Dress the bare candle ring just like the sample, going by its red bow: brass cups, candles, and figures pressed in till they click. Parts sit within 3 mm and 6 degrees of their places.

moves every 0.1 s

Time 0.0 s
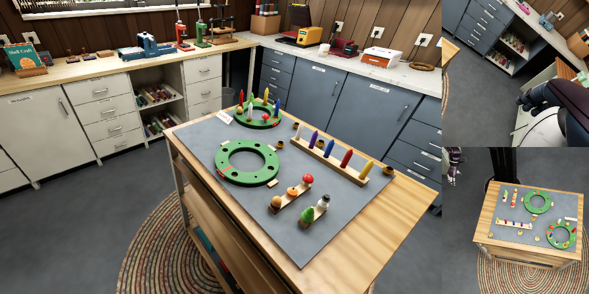C539 R623566274500600500592500540080t513490603i518589604m503590605r489590602l476588586e589521200 E567540

R501501502
B500502504
B501506515
B502512531
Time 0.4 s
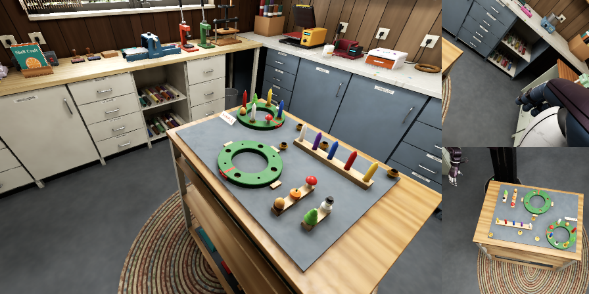C539 R623566274500600501592500540080t513490603i518589604m503590605r489590602l476588586e589521199 E567540

R501502505 B502519547
B502524559
B503528569
B503530575
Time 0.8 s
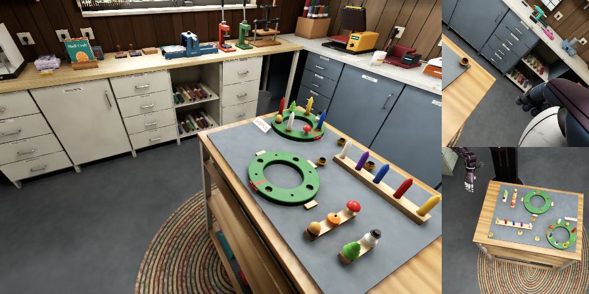C539 R623566274500600500592500540080t513490603i518589604m503590605r489590602l476588586e589521196 E567540

B503531577
B503531576
B503528570
B502524561
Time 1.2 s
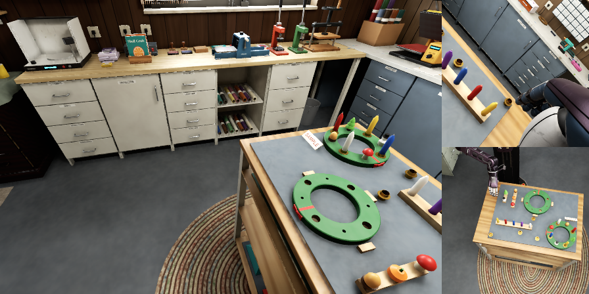C540 R624566273500600500592500540080t513490603i518589604m503590605r489590602l476588586e591522195 E567540

B502521551
B502515535
B502507518
B502503510
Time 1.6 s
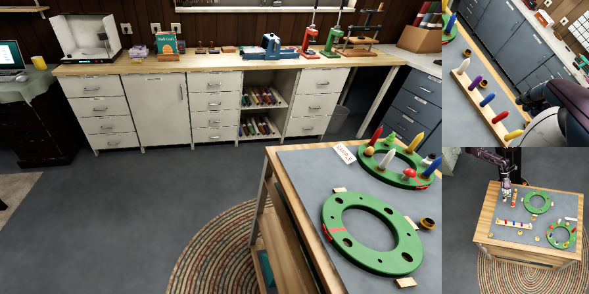C540 R627567272500600500592500540080t513490603i518589604m503590605r489590602l476588586e593523197 E567540

B503504515
B506509529
B510515545
B513520559
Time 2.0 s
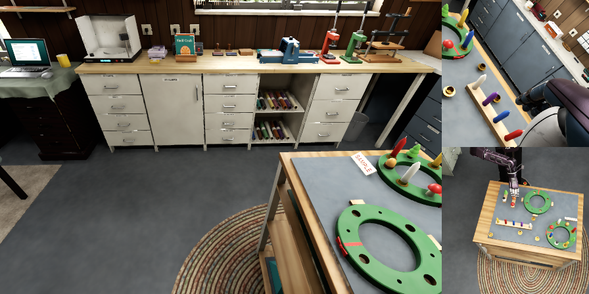C540 R627567273500600501592500540080t513490603i518589604m503590605r489590602l476588586e593523196 E567540

B515523569
B516525574
B516525575
B516524574
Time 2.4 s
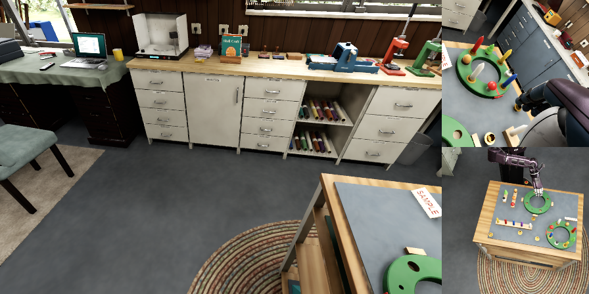C540 R626567272500600500592500540080t513490603i518589604m503590605r489590602l476588586e592523194 E567540

B515523570
B513520560
B510515547
B507510533
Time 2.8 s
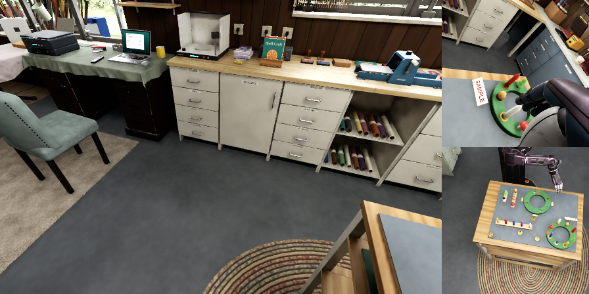C540 R626567272500600500592500540080t513490603i518589604m503590605r489590602l476588586e592523195 E567540

B504505517
hold
hold
hold
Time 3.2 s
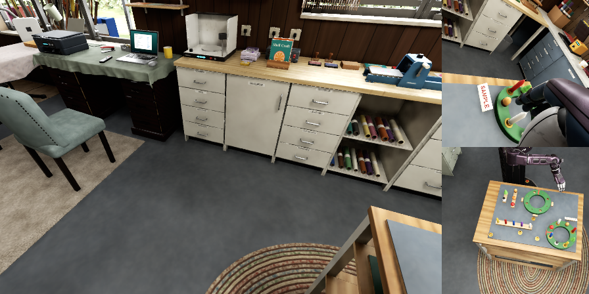C540 R626566272500600501592500540080t513490603i518589604m503590605r489590602l476588586e593523198 E567540

hold
hold
E497500
E482501
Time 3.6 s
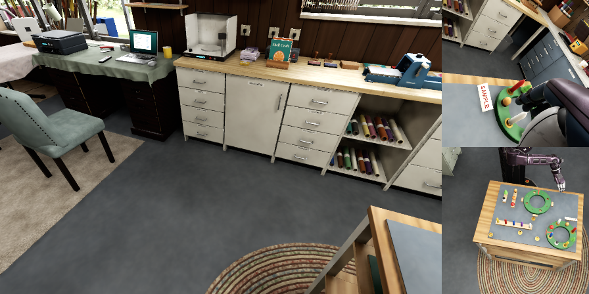C540 R626567273500600500592500540080t513490603i518589604m503590605r489590602l476588586e593523198 E566540

R502501501 E456503
E424506
E392508
E365510
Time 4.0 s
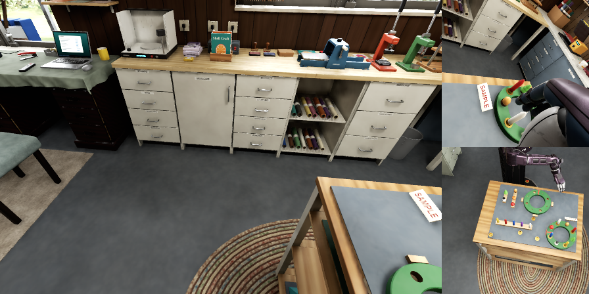C541 R607566310500600501575500566080t513490603i518589604m503590605r489590602l476588586e598523229 E548541

E345512
R500501503 E335512
E334512
E343512
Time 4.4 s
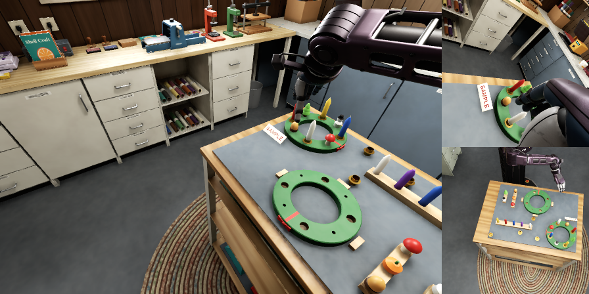C543 R543565357500600500525500597080t513490603i518589604m503590605r489590602l476588586e581522285 E515543

E360511
E386509
E419506
hold
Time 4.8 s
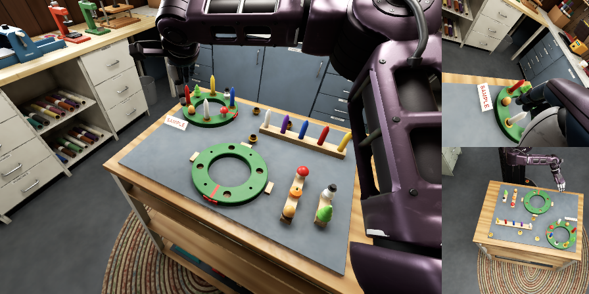C546 R469564362500600500471500596080t513490603i518589604m503590605r489590602l476588586e539521321 E483546

hold
hold
hold
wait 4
Rr500497501
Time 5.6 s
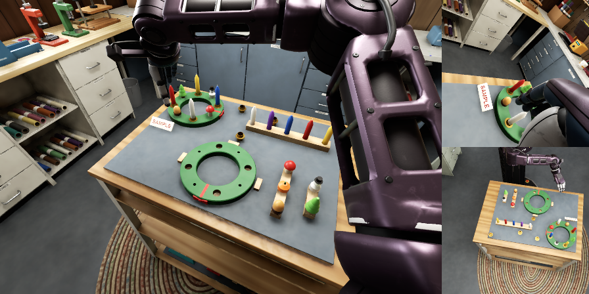C546 R463564361500600500466500594080t513490603i518589604m503590605r489590602l476588586e535521322 E480546

Ri501500500m501500500r500480500l501490505
Ri502500500r501451484l504464503
Rm502500500r502449462l506447484
Rr502466457l505456462
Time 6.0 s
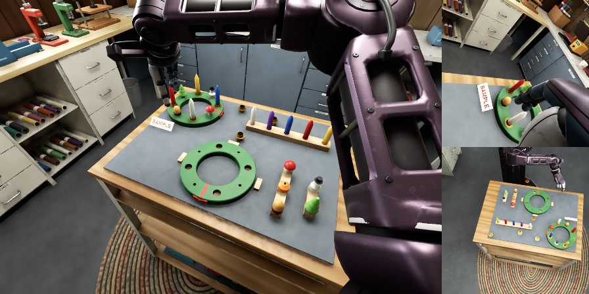C546 R463564361500600500466500594080t513490603i520589604m505590605r491537578l481542582e535521322 E480546

Rl502480462
Rl501497480
Rl500502494
R500502503t500508501i500490501m500492500r500501496l500501497
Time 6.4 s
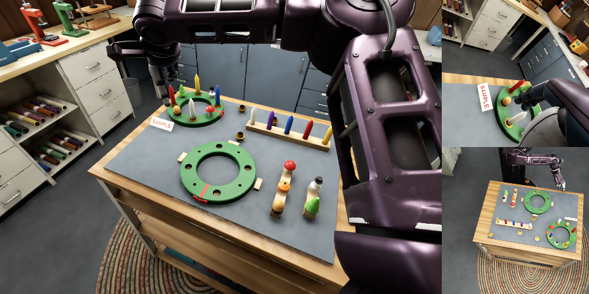C546 R463564361500600500466500594080t513490603i520589604m505589605r492533559l482533552e535521322 E480546

R507504507500501500500t500512501i500485501m500488500
R517508513500502500500t500514501m500488500
R529512520500504500500t500512500i500489500m500488500
R538514525500505500500t500512500i500488500m500488500
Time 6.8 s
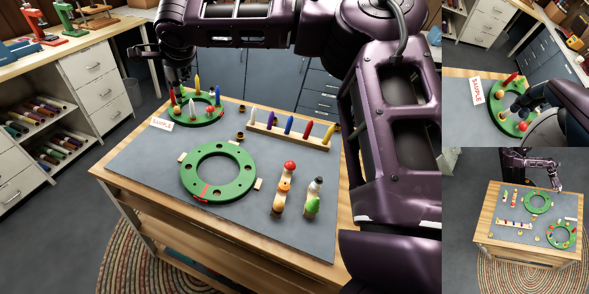C546 R472567366499600501470499595055t513505605i520572605m505574605r492534555l482533550e540523323 E480546

R544516529500507500500t500513500i500489500m500488500e539504495
R546517530499507500500t500506500i500496500m500493500e539505493
R547517530500508499500t500504500i500497500m500495500e536506493
R547518530500508499500t500499500m500499500e535508492
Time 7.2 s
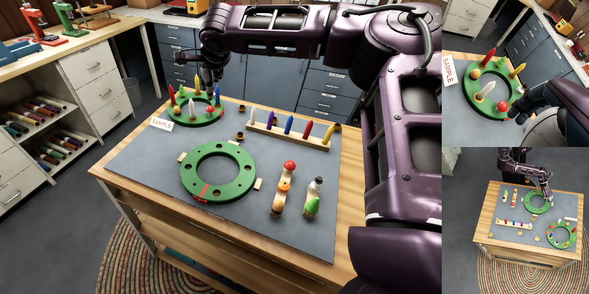C546 R491574377500600500480500598037t513514605i520564605m505564605r492534555l482533550e552528323 E480546

R546517530500509499500t500509499i500494499m500495499r500500499l500500499
R546517530500509500500t500501500i500499500m500499500r500499500l501500500
R547517531500510500500t501511498i500495499m500494499r500500499l501500499
R547517531500509500500t500498500i500502500m500501500r500500501l500500501
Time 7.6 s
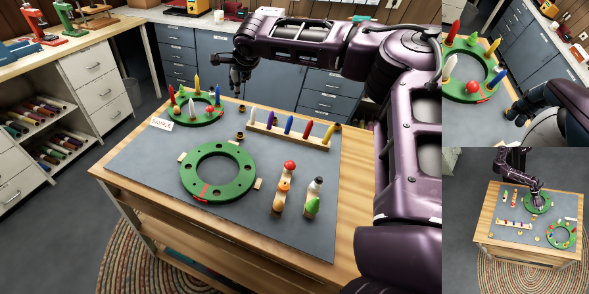C546 R510580388499600500492500600027t513520604i520559605m505561605r492534555l482533550e559533322 E480546

R547517531500509499500m500501500e523507492
R547517531500509499500e520506493
R547517531500509499500e517506494
R547518531500509500500
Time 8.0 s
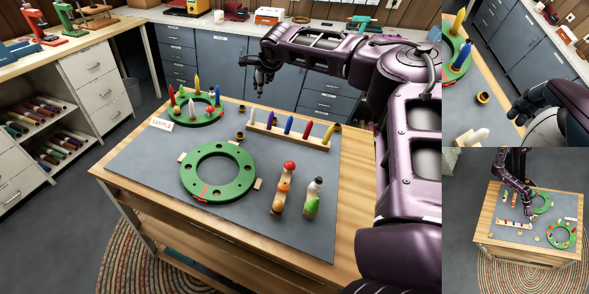C546 R529587399500600500504500600033t513517604i520562605m505562605r492534556l482533551e562538322 E480546

R547519532500508499500
R543521530501507499500
R534527526501506499500
R525534520501505499500
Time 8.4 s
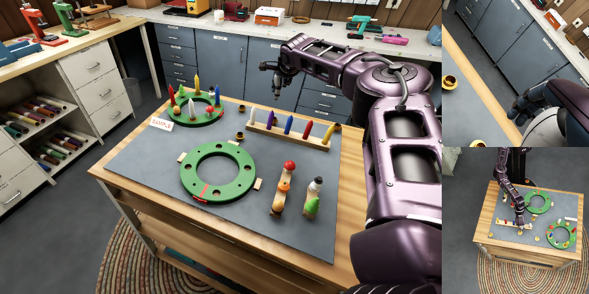C546 R545596409500600500513500599033t513517604i520562605m505563605r492534556l482533551e560546324 E480546

R513538514
R505538509500502500500
R501537507500501500500
R500535506e510507497
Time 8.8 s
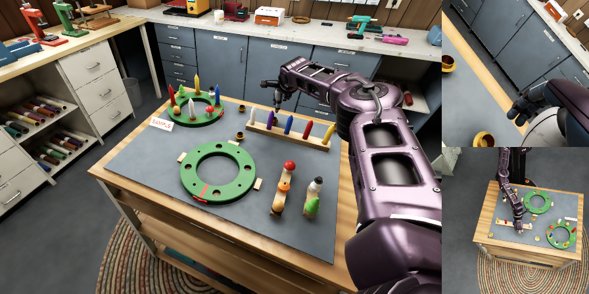C546 R548610410500600500516500599033t513516604i520562605m505563605r492534556l482533551e557555326 E480546

R499530506
R499523506
R500513506
hold
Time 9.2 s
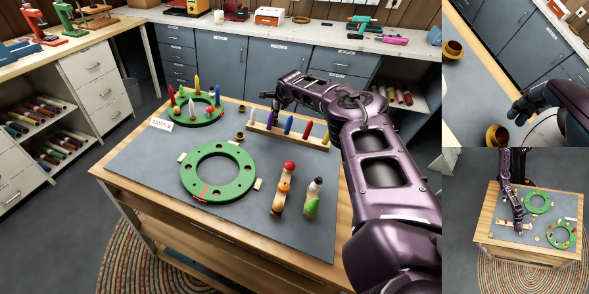C546 R548618410500600500516500599033t513516604i520562605m505563605r492534556l482533551e555559326 E480546

hold
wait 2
R499502507
R499503508
hold
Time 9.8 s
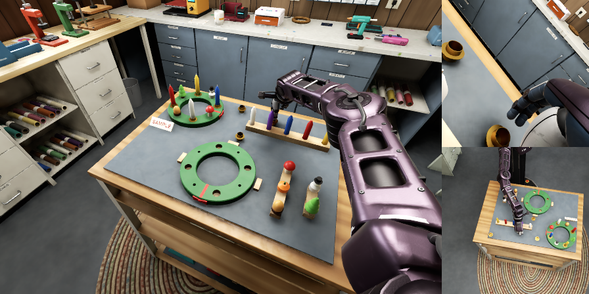C546 R548618410500600500516500599033t513516604i520562605m505563605r492534556l482533551e555560326 E480546

hold
hold
R500507508t500501500
R501512509500500499500t500506500i500498500m500498500r500500499l501500499
R501515510t500500501i500501500m500501500
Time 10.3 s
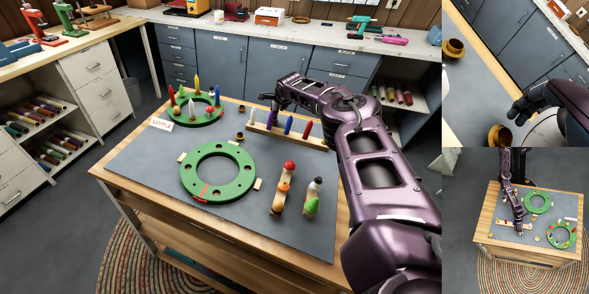C546 R548620411500600500516500599032t513518604i520562605m505562605r492534556l482533550e553561327 E480546

R501514509t500505500i500498500m500497500
R500510508t500498500i500500501m500499500
Rm500499500
hold
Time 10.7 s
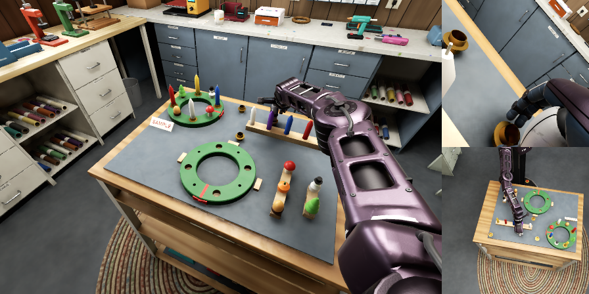C546 R548623411500600500516499599029t513519604i520561606m505561605r492534555l482533550e551564327 E480546

hold
Rt500505500i500493499m500496500
Rt500505500
Ri500493499m500495500
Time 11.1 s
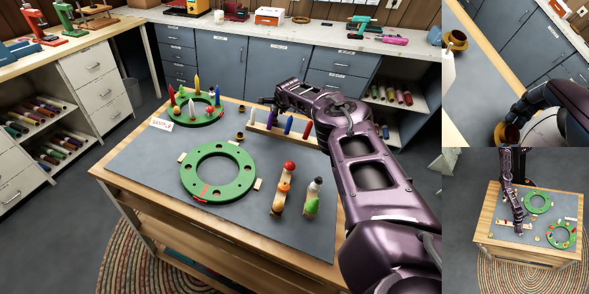C546 R548623411500600501516499599022t513522604i520555605m505558605r492534555l482533550e551564327 E480546

Rt500504500i500495500m500495500
Rt500504500i500496500m500496500
Rt500504500i500496500m500495500
Rt500501500i500499500m500499500
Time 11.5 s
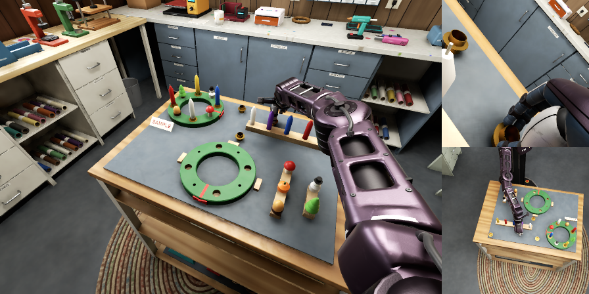C546 R548623411500600501516499599017t513523605i520552605m505554606r492534555l482533550e551564327 E480546

Rt500506498i500498499m500498499
Rt501512496i499496498m500496497r500500498l500500498
Rt501516495i499494498m500493497
R500500508t501514496i499494498r500500497
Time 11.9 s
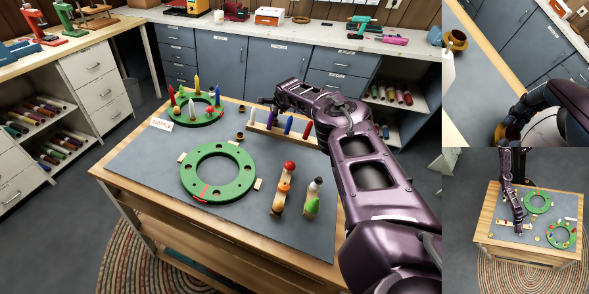C546 R548623411500600500516499599014t513526604i520551605m506554605r492534553l482533548e551564327 E480546

R500492508i499493498m499492497l500500498
R500481508r500500498
R500468507i499494498r500500498l501500498
R499459506i499496499r500500498l501501498
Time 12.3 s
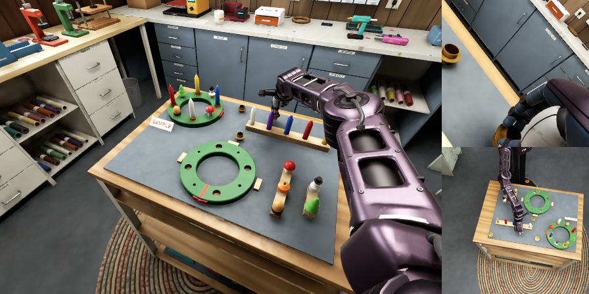C546 R548614411501600501516499599013t513526604i520549604m505554605r492534551l482533546e554560327 E480546

R500453505500499500500e526461492
R499453501499498500500r500500498l500500498e528463488
R497460486499496500500e543464481
R494470470499493500500e558469469
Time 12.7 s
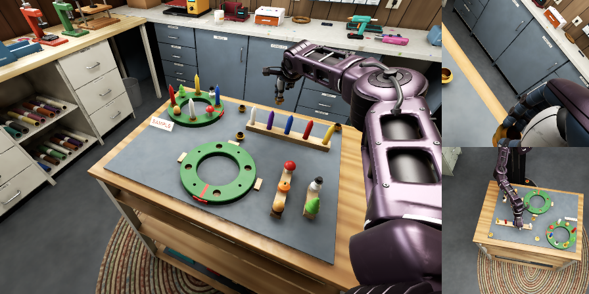C546 R547596407501600500512499599013t513526604i519550605m505554605r492534549l482534544e561548324 E480546

R493487455499492500500e563476463
R491500447499491501500t500512496r500501499l500501499
R487509445499490501500
R482510445499489500500
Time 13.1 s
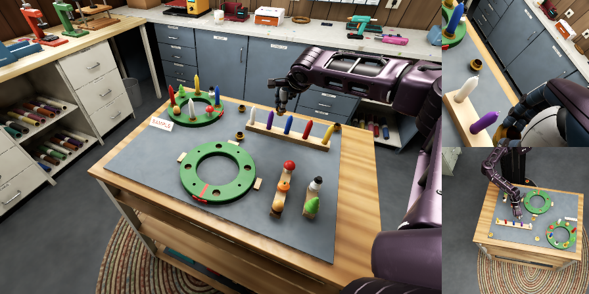C546 R544596386500600501499499600013t513527604i519550605m505554605r492534548l482534543e579543313 E480546

R476511447499488500500
R471510450499488500500t499512496r499501499l500501500
R466510453499489501500
R462510457499490501500
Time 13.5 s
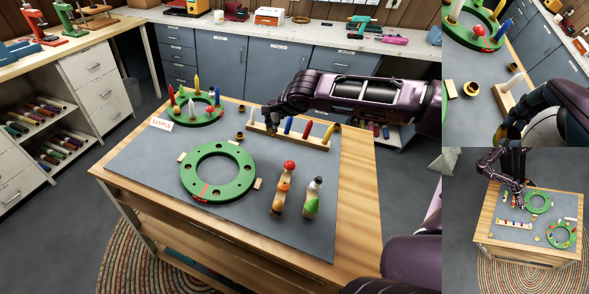C546 R533599366500600501484499599013t513526604i519550605m505554605r491535547l482535543e588545306 E480546

R460514460498490500500e507501493
R461518464498491500500e501500499
R469526473499493500500e500505501
R479533482499494500500e502509500
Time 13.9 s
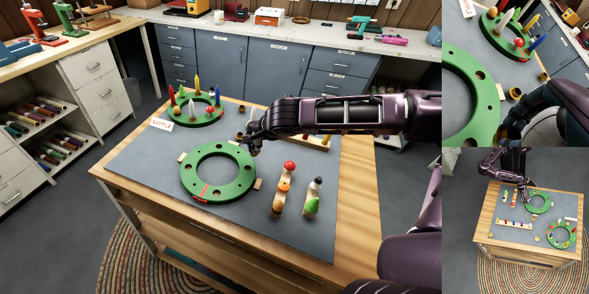C546 R520607353500600500474500596013t513526604i519550605m505554605r491535547l482535543e585546309 E480546

R489532491e504509498
R495524497
R498514500
hold
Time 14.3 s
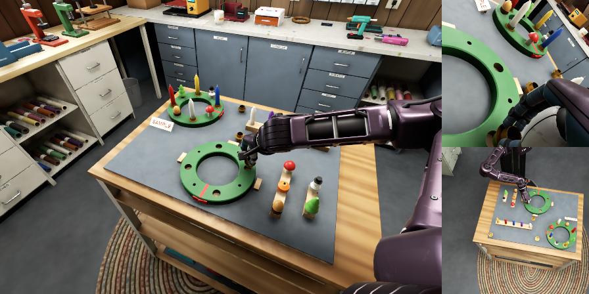C546 R518615351500600499471501596013t513526604i519550605m505554605r491535547l482535543e583549311 E480546

hold
hold
R497505502503500498500
R495508502505500497500
R494510501505500497500
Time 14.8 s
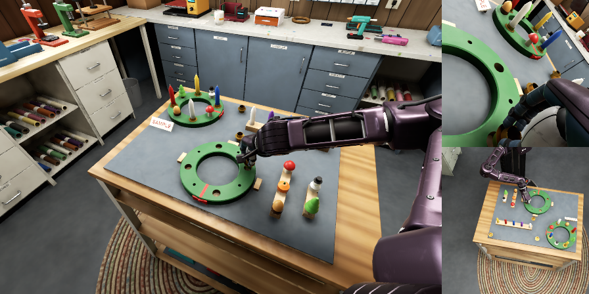C546 R517616351502600503471498596013t513526604i519550605m505554605r491535547l482535543e582550312 E480546

R496510501
R498510501
R499510501
R499511502
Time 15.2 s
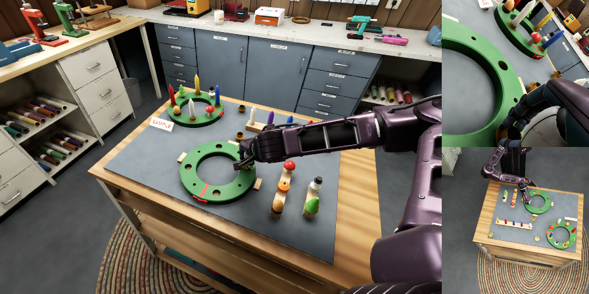C546 R516619351503600505472496596013t513526604i519550605m505554605r491535547l482535543e581551313 E480546

R499512502
hold
R499504501
hold
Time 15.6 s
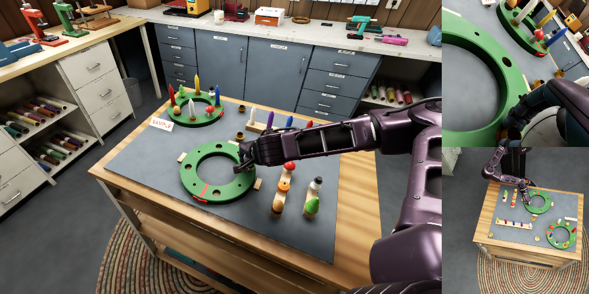C546 R516622351503600505471496596013t512526604i519549605m505554605r491535547l482535543e580553313 E480546

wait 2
Rt500509497i500497499m500493497r500501500
R499501502t500503499i500499499m500498499
Rt500499500i500501500m500501500r500499500
R499499502t500497500i500504500m500503500r500499500
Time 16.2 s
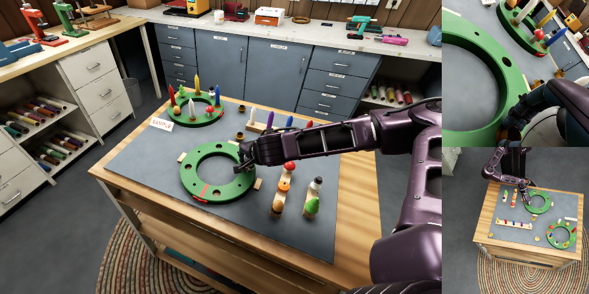C546 R517622351503600505471496596015t512525604i520550604m505555605r491536547l482535543e580553313 E480546

R500491501t500495500i500505500m500505500
R505483503500502500500t500487500i500515501m500513500r500500503l500499503
R521481507500505500500t500489500m500509500r500499503
R538484513499508500500r500499506l500499503
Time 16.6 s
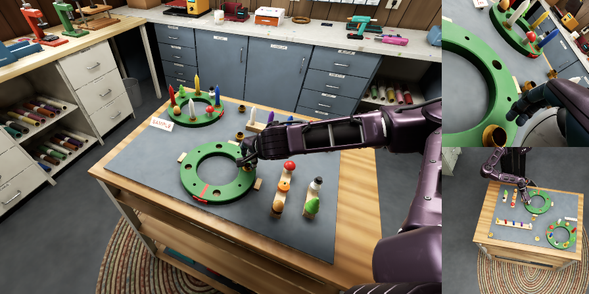C546 R520616352503600505474496597036t512515604i520562606m505566605r491534550l482535545e584551310 E480546

R550486516499510501500m501501500
R554487518499512501500l501498503
R555488518499514500500r500500502
R555489519499515500500r500500502
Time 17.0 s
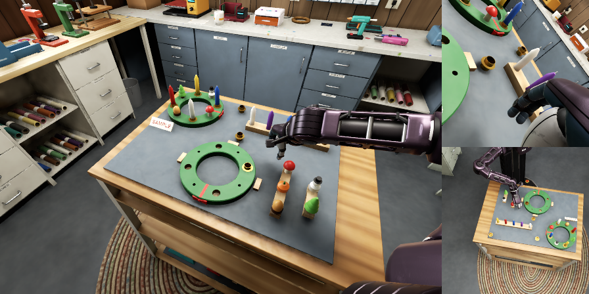C546 R541610358503600504490497599041t512512604i520566606m505566605r491534554l482533548e594552299 E480546

R555488520500516500500l500500502
R554488522500516500500
R552487525500516500500
R550488529499516501500
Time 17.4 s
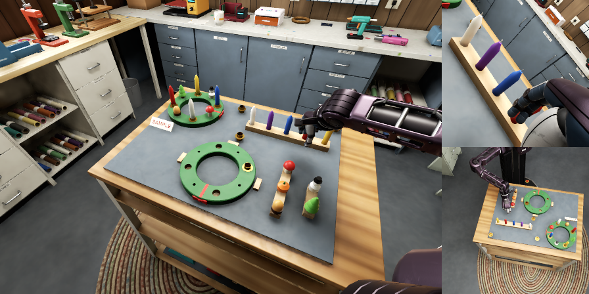C546 R562605366502600503511497599041t512512604i520566606m506566605r491534555l482533550e598553292 E480546

R549488533499516501500
R546488536499516500500
R545488539500516500500
R543488540500515500500e491491511
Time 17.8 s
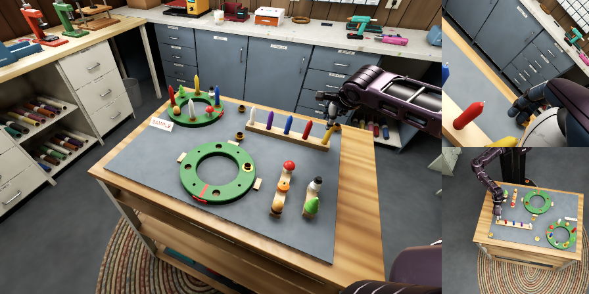C546 R582600379501600501533499594041t512512604i520566606m506566605r491534555l482533550e595551297 E480546

R543488542500514500500
R543489542500514500500
R539499540500512500500
R535510536501510499500
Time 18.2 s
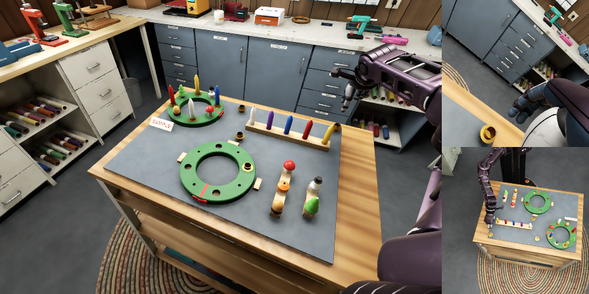C546 R599596394499600500550500587041t512512604i520566606m506566605r491534555l482533550e584548310 E480546

R524524526501507498500
R513534517501505498500
R505538510
R503538508
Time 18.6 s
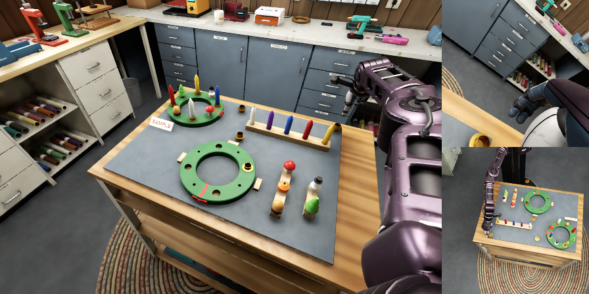C546 R605607399500600501556499583041t512512604i520566606m506566605r491534555l482533550e573557318 E480546

R502533507
R502527508
R501516508
R502508507
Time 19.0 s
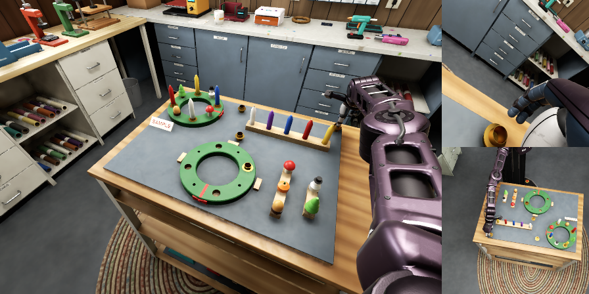C546 R605617399500600501556499583041t512512604i520566606m506566605r491534555l482533550e569564320 E480546

hold
R503502507
hold
R502504510t500502501i500499500m500499500
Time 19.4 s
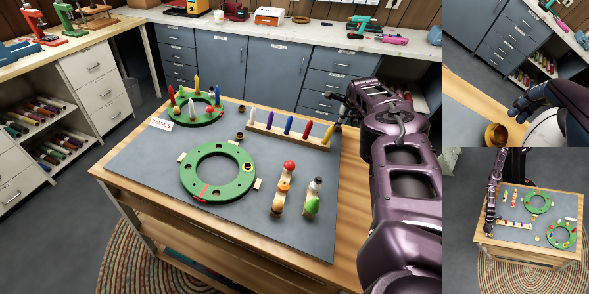C546 R605617399500600501556499583041t512512604i520566606m506566605r491534555l482533550e569564320 E480546

R498513510499499501500t501507500i500496500m500497500r500500499l500500499e477514509
R502513507500500501500t500501500i500499500m500499500r501500500l501500500e475517510
Rt501506499i500496499m500496499r500500499l500500499e485509504
R506503507500500499500t500501500i500498500m500497500r500500501l500500501
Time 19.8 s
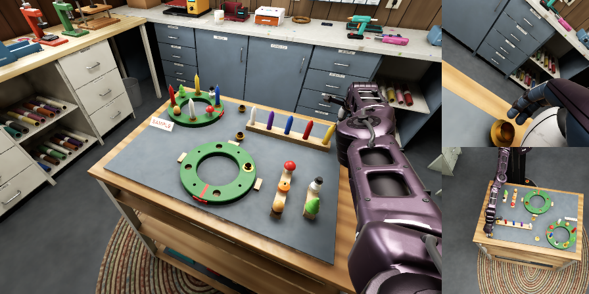C546 R605620399500600502556499583035t513516604i520563605m506564605r492534555l482533550e562569322 E480546

R502503508t500504500i500497500m500498500r499500500l500501500
Rt500509498i500495499m500496499r500501498l500501499
R502502509t500501500i500499500m500499500r500501500l501500500
R502501509t500492500i500506500m500505500r500500501
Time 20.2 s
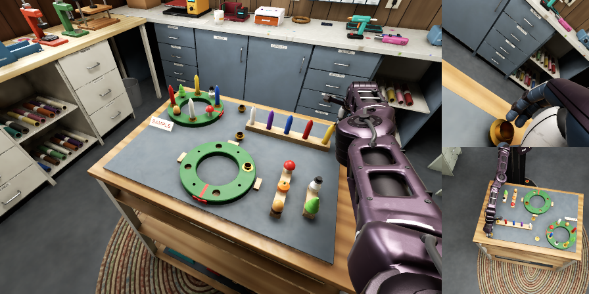C546 R605620399500600501556499583024t513523603i520559605m505560604r492534554l482533549e561569323 E480546

R502494512t500490501m500506501e520486493
R501488508e547470482
R501489502499501500500e550467477
R501493502e536477482
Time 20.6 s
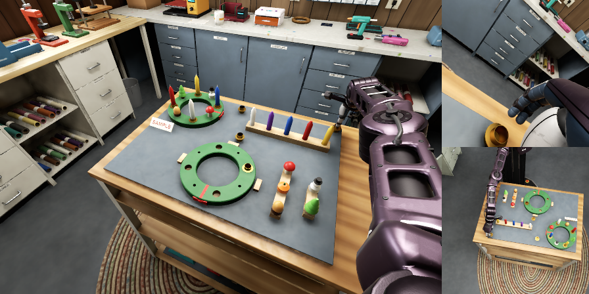C546 R604617399500600501556499583040t513513604i520566605m506566605r491534556l483533550e570563319 E480546

R501499504499500500500e521489488
hold
hold
hold
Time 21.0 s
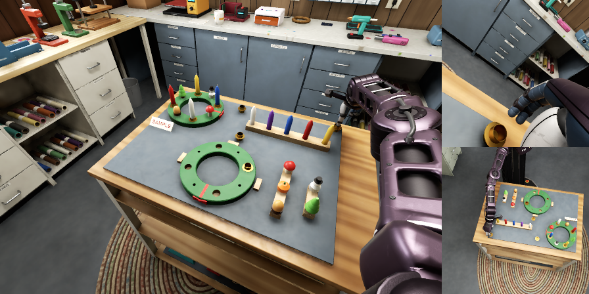C546 R604616398500600500556500583041t513513604i520566605m506566605r491534556l483533550e572561318 E480546

hold
hold
R503502505 B500500501
R506502503500501500500 B500500504
